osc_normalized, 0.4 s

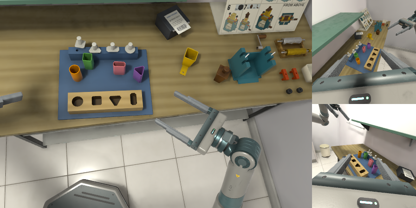R 560 -202 1108, 36 90 -23, 93 -35 8, 98. L 492 229 1219, 64 -57 -51, -65 -76 4, 128. Base. Camera 318 -108 1773, 34 -7 -94, 22 -96 16

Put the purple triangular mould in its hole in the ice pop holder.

[0.451, 0.235, -0.318, -0.192, 0.149, -0.091, -0.23, 0.001, 0.002, -0.001, 0.000, 0.000, 0.000, -1.00, 0.000, 0.000, 0.000]
